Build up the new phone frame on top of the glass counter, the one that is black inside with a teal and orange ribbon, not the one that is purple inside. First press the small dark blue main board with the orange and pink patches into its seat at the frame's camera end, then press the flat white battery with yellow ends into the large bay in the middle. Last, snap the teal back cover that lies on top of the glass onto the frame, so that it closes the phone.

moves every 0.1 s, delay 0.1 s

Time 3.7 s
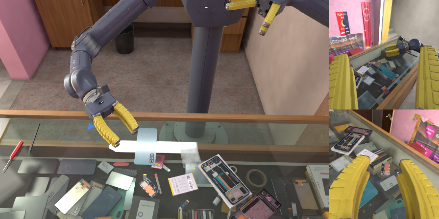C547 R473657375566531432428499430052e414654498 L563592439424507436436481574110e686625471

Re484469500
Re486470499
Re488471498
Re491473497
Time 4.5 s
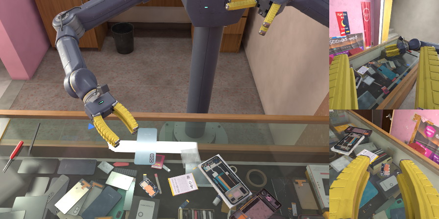C547 R473657375566531432428499430052e404630496 L563592439424507436436481574110e686625471

Re497483496
Re498484496
Re498485496
Re498486497
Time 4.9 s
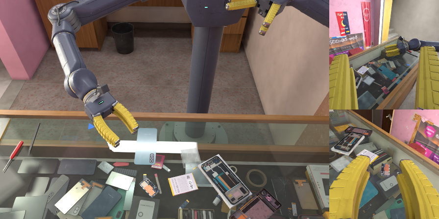C547 R473657375566531432428499430052e403625495 L563592439424507436436481574110e686625471

Re499487497
Re499487496
R500500500501500500500e499488497
Re500493498
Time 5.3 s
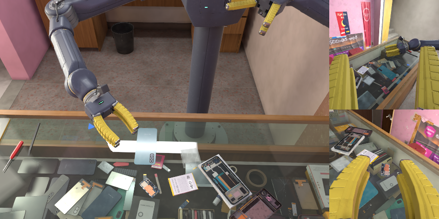C547 R473657375566531432428500430052e403618493 L563592439424507436436481574110e686625471

hold
hold
hold
R500501499500501500500
R501502498500503500500
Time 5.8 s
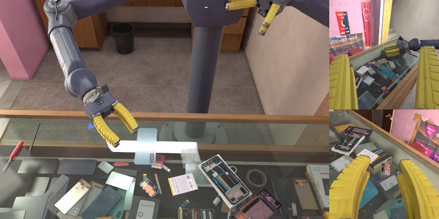C547 R473657375566531432428500430052e403617493 L563592439424507436436481574110e686625471

R503504496501506500500
R503504495501508500500
R503504495501509500500
R503503495501508500500
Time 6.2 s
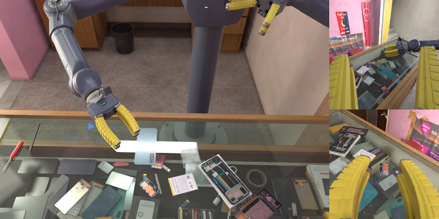C547 R474659373561532427423501436052e403616492 L563592439424507436436481574110e686625471

R503503495501508500500
R504504495501509500500
R503504494501510500500
R502506493502511500500
